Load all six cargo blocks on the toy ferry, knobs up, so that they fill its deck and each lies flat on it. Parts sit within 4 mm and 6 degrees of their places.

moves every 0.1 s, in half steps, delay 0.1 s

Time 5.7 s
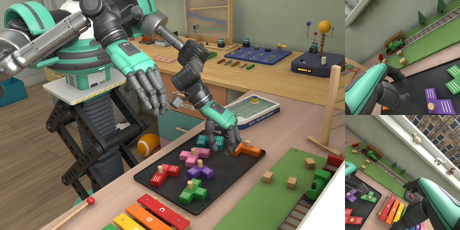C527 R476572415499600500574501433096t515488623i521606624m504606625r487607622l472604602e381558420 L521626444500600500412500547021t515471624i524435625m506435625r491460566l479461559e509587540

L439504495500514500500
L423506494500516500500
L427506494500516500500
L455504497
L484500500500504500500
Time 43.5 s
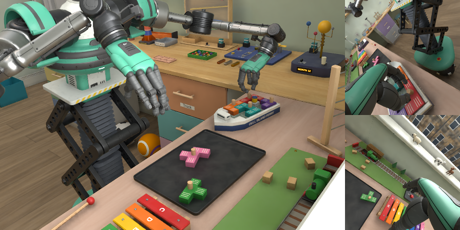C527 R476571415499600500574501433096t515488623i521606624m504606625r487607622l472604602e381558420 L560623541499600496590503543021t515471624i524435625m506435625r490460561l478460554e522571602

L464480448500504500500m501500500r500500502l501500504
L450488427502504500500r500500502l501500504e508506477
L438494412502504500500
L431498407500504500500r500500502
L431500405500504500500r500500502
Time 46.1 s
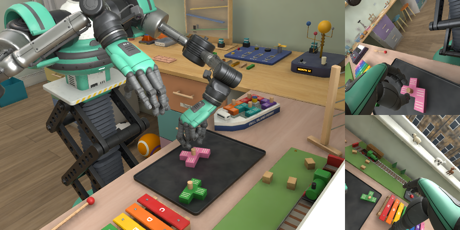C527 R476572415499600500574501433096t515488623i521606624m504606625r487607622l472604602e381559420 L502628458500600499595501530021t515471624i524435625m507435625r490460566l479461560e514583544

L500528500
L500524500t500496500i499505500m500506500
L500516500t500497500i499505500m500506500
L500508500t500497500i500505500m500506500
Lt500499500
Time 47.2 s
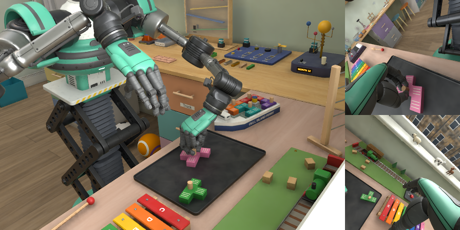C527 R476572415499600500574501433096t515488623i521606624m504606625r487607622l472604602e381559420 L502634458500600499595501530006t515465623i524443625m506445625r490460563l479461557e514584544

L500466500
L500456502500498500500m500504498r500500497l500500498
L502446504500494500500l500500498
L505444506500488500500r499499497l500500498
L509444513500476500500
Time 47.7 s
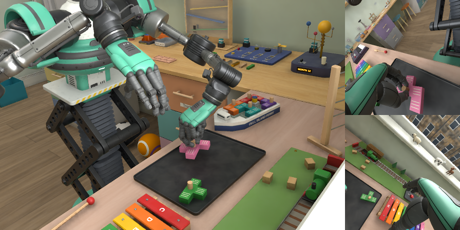C527 R476572415499600500574501433096t515488623i521606624m504606625r487607622l472604602e381559420 L502626458500600499595501532005t515465624i524443625m506445625r491460559l479460554e515582544

L512450519500466500500l500499498
L519462526500460500500
L523474530500460502500r500499499
L526488533500460502500
L526496533500460500500e515500565
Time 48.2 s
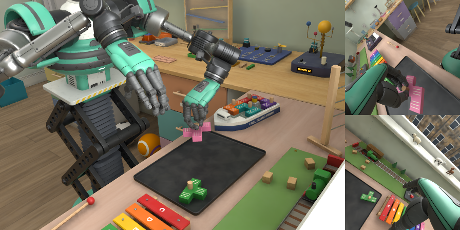C527 R476572415499600500574501433096t515488623i521606624m504606625r487607622l472604602e381559420 L506615463500600499582501557005t515465624i524443625m506445625r490459557l479459552e520581556

L526500533500460500500i498506498r500499499l500499499
L526500533500460500500
L526500533500460500500
L526498531500460500500
L526500531500458500500
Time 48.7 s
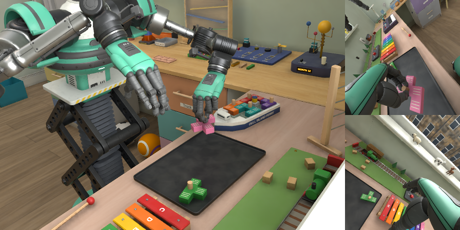C527 R476572415499600500574501433096t515488623i521606624m504606625r487607622l472604602e381558420 L513614472500600499557501582006t515465624i524443625m506445625r490458556l478458551e523582572

L526500533500458500500
L526500533500460500500
L526500533500460500500
L526500533500460500500
L526498533500460500500
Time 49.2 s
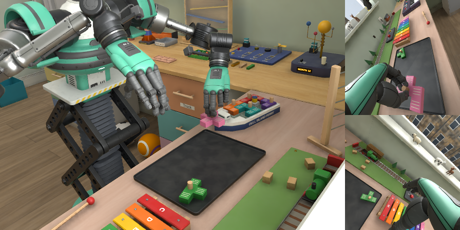C527 R476572415499600500574501433096t515488623i521606624m504606625r487607622l472604602e381558420 L519614480501600499524501597006t515465624i524443625m506445625r490458556l478458551e523581586

L526498533502460500500
L526500533502460500500
L526500533500460500500
L526500531500458500500
L526500533500458500500
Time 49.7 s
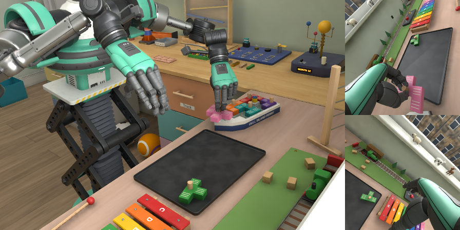C527 R476572415499600500574501433096t515488623i521606624m504606625r487607622l472604602e381558420 L526614489501600500488500599006t515465624i524443625m506445625r490458556l478458551e521578596

L526498533500460500500
L526498533500460500500
L526500531500460500500
L526500533500460500500
L526498533500460500500e498486518
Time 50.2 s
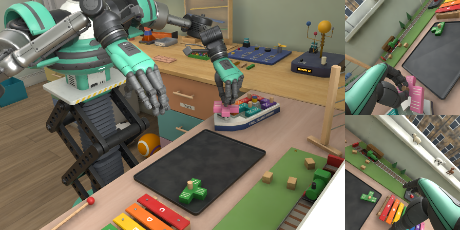C527 R476572415499600500574501433096t515488623i521606624m504606625r487607622l472604602e381558420 L532614497501600500454500589006t515465624i524443625m506445625r490458556l478458551e520575604

L524500534502460500500e500486514
L526500531502458500500t500491497m500503499r500499500
L526500531500458500500
L526504533500460500500
L526508533500460500500
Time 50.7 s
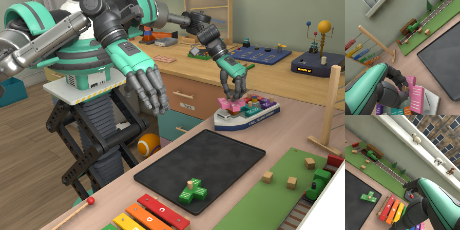C527 R476571415499600500574501433096t515488623i521606624m504606625r487607622l472604602e381558420 L539614506501600500425500566006t515465623i524443625m506445625r490457556l478458551e519572607

L524510532500460500500
L521510528500460500500
L517510522500462500500
L512508515500470500500
L505506510502480500500
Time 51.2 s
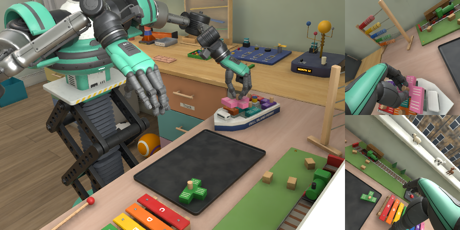C527 R476572415499600500574501433096t515488623i521606624m504606625r487607622l472604602e381558420 L545617513500600500407500536006t515465623i524443625m506445625r490457556l478458551e518574608

L502502504
hold
hold
hold
L498504500500502498500
L498510500498502496500
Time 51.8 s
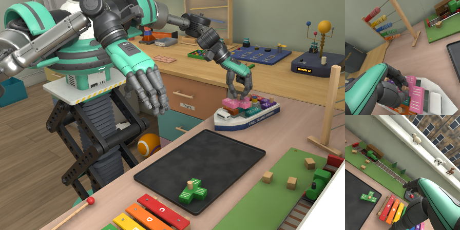C527 R476572415499600500574501433096t515488623i521606624m504606625r487607622l472604602e381558420 L545618514500600501404500528006t515465623i524443625m506445625r490457556l478458551e518575607

L500522502498502496500
L500530500
L500526500
L500518500
hold
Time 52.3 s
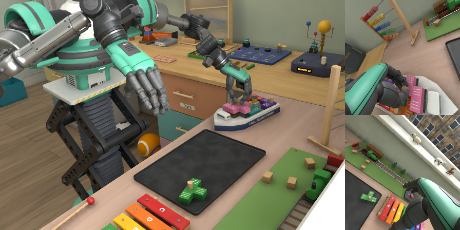C527 R476572415499600500574501433096t515488623i521606624m504606625r487607622l472604602e381558420 L545623514502600500404502529006t515465623i524443625m506445625r490457556l478458551e517576608

hold
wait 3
L500500500
L498502500502500498500
L498506500
L500506500500500500500
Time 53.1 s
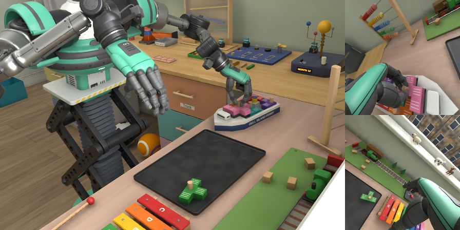C527 R476572415499600500574501433096t515488623i521606624m504606625r487607622l472604602e381558420 L545624515503600500404503529006t515465623i524443625m506445625r490457556l478458551e517577608

L504506500
L506506501
L502508502
L500510502
L498510500
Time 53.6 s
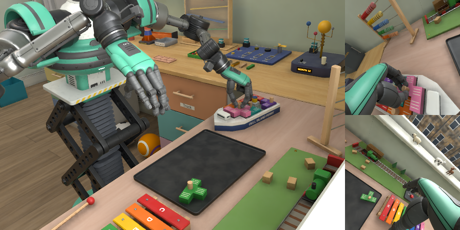C527 R476572415499600500574501433096t515488623i521606624m504606625r487607622l472604602e381558420 L546626515503600500404503529006t515465623i524443625m506445625r490457556l478458551e517577608

L498510500
L500510500
L500510500
hold
L498502500
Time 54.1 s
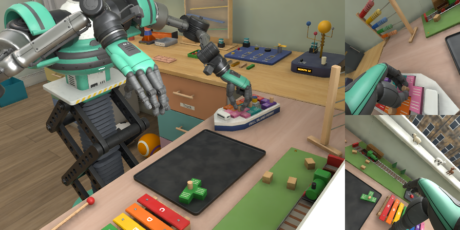C527 R476572415499600500574501433096t515488623i521606624m504606625r487607622l472604602e381558420 L546629515503600500404503529006t515465623i524443625m506445625r490457556l478458551e516578608

hold
L500500500
Lt500494498i499505498
Lt500498500i500502500m500501500
L500498500t500501500i500499500m500499500
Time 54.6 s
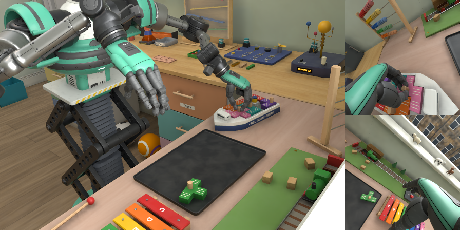C527 R476572415499600500574501433096t515488623i521606624m504606625r487607622l472604602e381558420 L546629515503600500404503529006t515465623i524443625m506445625r490457556l478458551e516578607

Lt500501500i500498500m500498500
L500498500t500502500i500498500m500498500
L500492500t500502500i500497500m500497500
L500484500t500505500i500495500m500493500r500501501l500501501
L500476500i500495500m500492500r500500503l501503503
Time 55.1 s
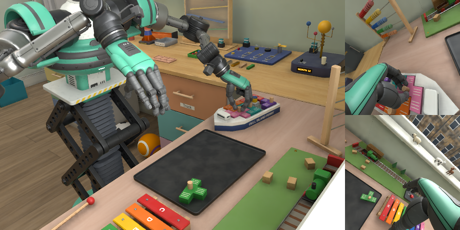C527 R476572415499600500574501433096t515488623i521606624m504606625r487607622l472604602e381558420 L546629515503600500404503529011t515467624i524440625m506442626r490457556l478458551e516578607

L498470500t500503500m500494500r500501504l500501504
L495466492500506500500i500498500r500503504l501502504
L490466483500512500500r500502506l500501505
L482472466500522500500e510498483
L472480449500530500500r500500504l500500503
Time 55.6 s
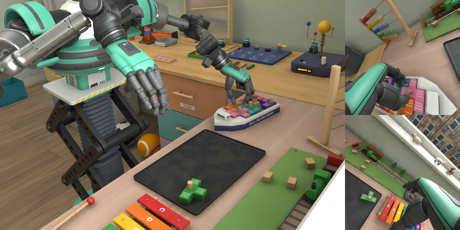C527 R476571415499600500574501433096t515488623i521606624m504606625r487607622l472604602e381558420 L545621513503600500406503533021t515471624i524435625m506435625r490460561l479461556e517577607

L462490428500536500500
L454496413500536502500r500500502l501500501
L449500405500536502500
L449498403500536500500l500500501
L449498403500536500500
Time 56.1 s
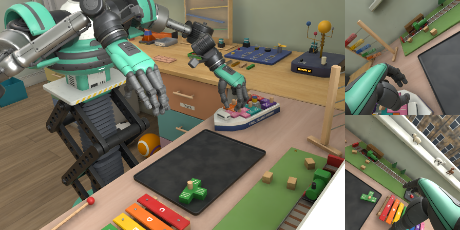C527 R476571415499600500574501433096t515488623i521606624m504606625r487607622l472604602e381559420 L536619494502600500419502559022t515471624i524435625m506435625r490460566l479461559e520583594

L449498405500536500500e503514421
L449500405500536500500
L449500405500536500500
L449498405498536502500
L449498405498536502500
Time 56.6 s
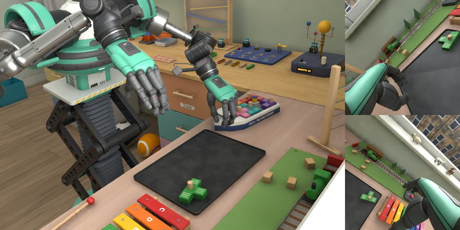C527 R476571415499600500574501433096t515488623i521606624m504606625r487607622l472604602e381559420 L523619470502600500442501581022t515471624i524435625m506435625r490460566l478461560e520587572

L449502405500536500500
L449506405500536500500
L449512405498536500500
L449516405498536500500e473486420
L449520405500536500500
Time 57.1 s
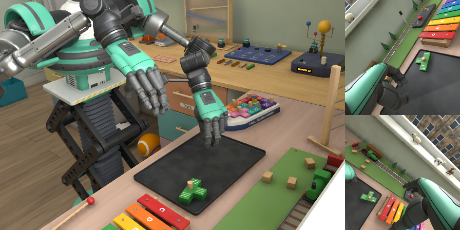C527 R476572415499600500574501433096t515488623i521606624m504606625r487607622l472604602e381559420 L510620445501600500471500596022t515471624i524435625m506435625r490460566l478461560e515587551

L451522407500536500500
L457524420500536502500
L467520437498534502500
L479514458498526500500
L487510475498516500500
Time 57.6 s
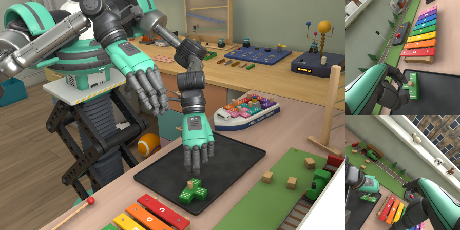C527 R476572415499600500574501433096t515488623i521606624m504606625r487607622l472604602e381559420 L499626423500600501502499600022t515471624i524435625m506435625r490460566l478461560e506582531

L495504489498508500500
hold
hold
hold
L502510502
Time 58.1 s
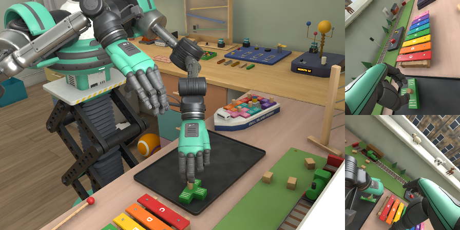C527 R476572415499600500574501433096t515488623i521606624m504606625r487607622l472604602e381559420 L497627419500600500510500599022t515471624i524435625m506435625r490460566l478461560e503581527

L502518502t500499501i500502500m500503500
L502526500t500497501i500505500m500505500
L500528500t500496500m500505500
L500526500t500494500i500505500m500506500
L498518500t500494500i500505500m500506500
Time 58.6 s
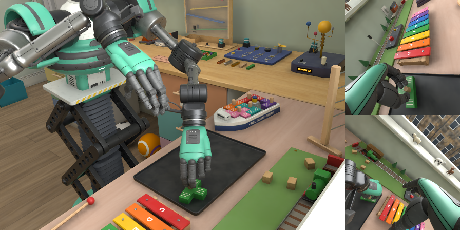C527 R476572415499600500574501433096t515488623i521606624m504606625r487607622l472604602e381559420 L498632420500600500510500599014t515469624i524439625m506439626r490460566l478461560e502583527

Li500505500m500506500
Lt500499500i500505500m500506500
Lt501496498i499502499m500502498r500500499
Lt501491497i499503499m500503498r500500498l501499498
Lt502485495i498504498m500503497r500500497
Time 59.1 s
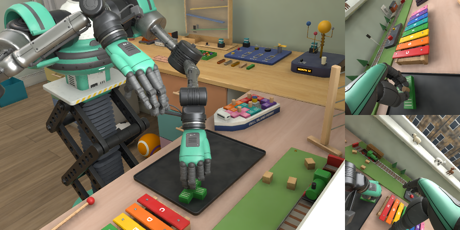C527 R476572415499600500574501433096t515488623i521606624m504606625r487607622l472604602e381559420 L497634419500600499510501599007t515466625i524443626m506445626r490460566l478461560e501583527

Lt501487496r500500497l501499497
L500492500i499506498m499505498r500500497
L500482500r500500497l500500498
L500466500r500500497l500500498
L500454502
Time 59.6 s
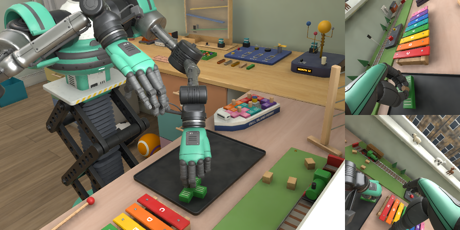C527 R476572415499600500574501433096t515488623i521606624m504606625r487607622l472604602e381559420 L497632420500600499510500599005t515464624i524443626m506445625r490460562l479460556e502583527

L505446510500496500500r500500497l500499498
L512444519500492500500
L522446536500484500500t501491497m500503498r500499497l500499498e538488532
L532450553500478500500t501493498i498505498m500503499l500499498
L547462575500474500500t501492498i498506498
